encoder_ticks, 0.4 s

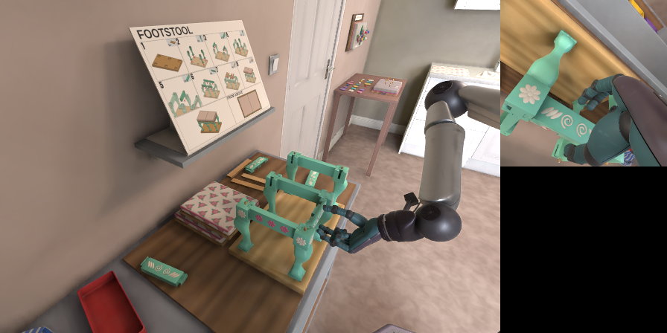R joints 56 98 47 129 -1 -77 115, 485 -22 186, 99 -17 -1, 0 4 -100, 59, tips 15 10 125, 24 83 126, 6 84 125, -10 40 66, -22 39 60. Torso joints 867. Base. Camera 506 487 659, 30 -78 -55, -93 -36 1
2689,3159,2583,3518,2038,1176,3361,59,15,10,125,24,83,126,6,84,125,-10,40,66,-22,39,60,867,0,0,2048

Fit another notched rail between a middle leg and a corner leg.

2712,3061,2504,3597,2021,1233,3292,49,15,13,124,24,80,125,6,81,126,-10,40,67,-21,39,59,867,0,0,2048
